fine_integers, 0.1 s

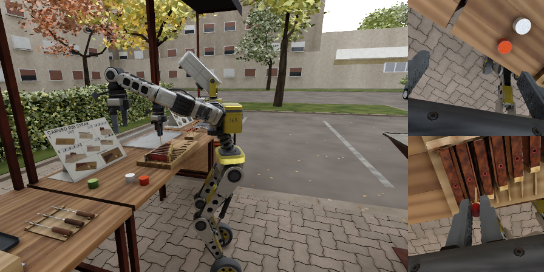R 369 26 189, -1 -1 -100, -34 -94 1, 11. L 465 419 322, 0 0 -100, 0 -100 0, 110. Base. Camera 152 1340 518, -4 -97 -26, -100 4 -1
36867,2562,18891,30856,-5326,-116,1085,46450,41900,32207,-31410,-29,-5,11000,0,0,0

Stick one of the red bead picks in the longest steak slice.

37485,5984,17114,30928,-5338,-35,777,46436,41883,32237,-31418,-27,-6,11000,-1,1,3
